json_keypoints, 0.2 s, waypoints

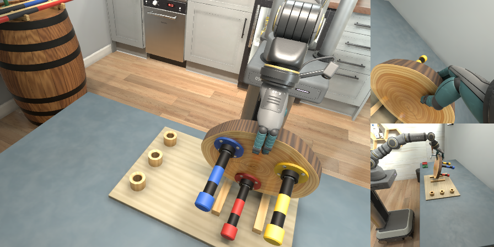R 677 47 237, -18 0 -98, 98 1 -18, 23, tips 14 18 104, 19 54 106, 4 54 106. Base. Camera 1072 46 577, -71 -29 -64, -43 90 6
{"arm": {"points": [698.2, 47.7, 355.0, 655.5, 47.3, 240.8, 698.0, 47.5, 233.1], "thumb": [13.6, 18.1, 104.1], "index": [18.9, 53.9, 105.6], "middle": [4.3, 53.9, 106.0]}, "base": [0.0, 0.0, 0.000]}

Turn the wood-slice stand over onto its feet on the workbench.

{"arm": {"points": [696.1, 47.7, 360.8, 660.7, 47.3, 245.3, 689.0, 47.5, 240.2], "thumb": [18.7, 61.5, 81.0], "index": [16.1, 27.3, 92.4], "middle": [4.2, 29.4, 91.3]}, "base": [0.1, -0.2, 0.000]}
